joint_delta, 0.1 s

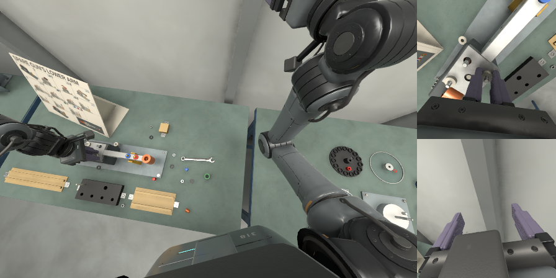R joints 44 5 -5 135 8 -98 -1, 538 -240 568, 99 0 -14, 0 -100 0, 94. L joints 113 70 -126 105 -74 4 -137, 428 440 138, 0 1 -100, -99 -16 0, 19. Torso joints 477. Base. Camera 211 -11 721, 30 -7 -95, -21 -98 0

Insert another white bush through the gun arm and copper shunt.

L497499500499502499500481 B500500500
